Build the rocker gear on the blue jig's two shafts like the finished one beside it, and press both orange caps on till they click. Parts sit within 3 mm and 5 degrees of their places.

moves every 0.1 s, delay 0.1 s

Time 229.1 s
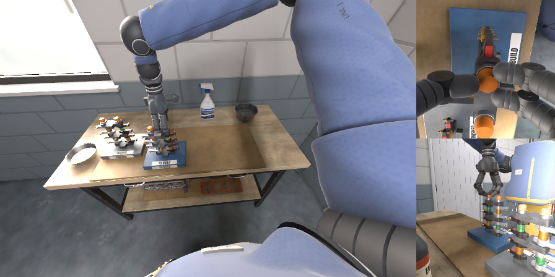C546 R446607374500600500510500401012t500482658i515517661m485517661e551488374 E485545

Rt500495500i500504500m500504499
Rt500494501i500506500m500506500
Rm500505499
Rm500503499
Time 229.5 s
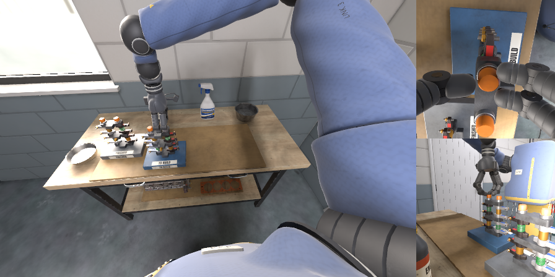C546 R446606374500600500510500401021t500478658i515521661m485522661e551488374 E485545

hold
Rt500499500
R500494499
R500486499
R503476497
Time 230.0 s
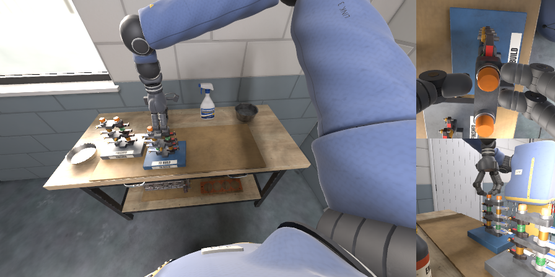C546 R446605374500600500510500401027t500475659i515524661m485524660e551487374 E485545

R509467496e512477487
R523466494t500492500i500508499m500508500e524472483
R540473491t500487505i500514505m500514506e540480485
R550481489t500488504m500512505
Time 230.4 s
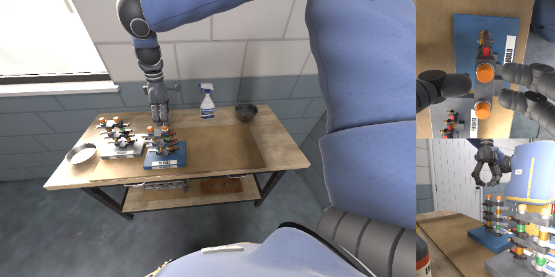C546 R451594373500600500510500401030t500473659i515525660m485526660e558478368 E485545

R549485491m500507504
R540488492e538492486
R526492494e522484483
R513495495e510485486
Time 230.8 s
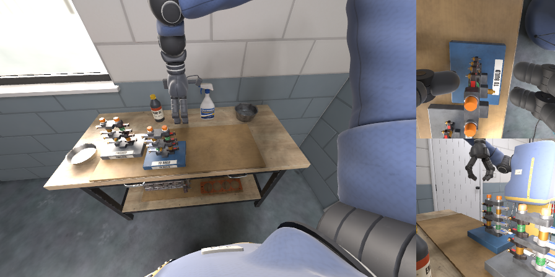C546 R471587370499600500510500400054t500461663i515538665m485537665e578474362 E485545

R504497497
hold
hold
hold
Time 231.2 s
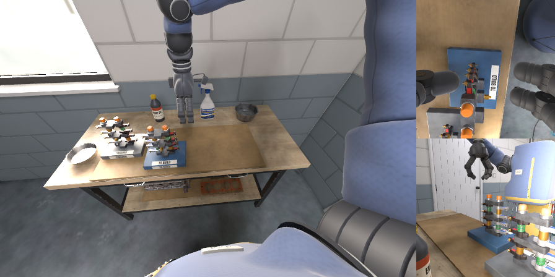C546 R475585369499600500510500401054t500461663i515538666m485538665e581469359 E485545

R500499498
hold
hold
R499499498
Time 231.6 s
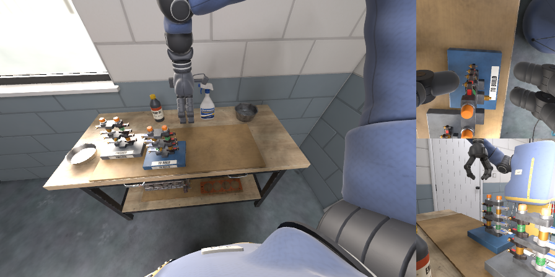C546 R475586369500600500510500401054t500461663i515538666m485538665e581469359 E485545

hold
hold
hold
hold
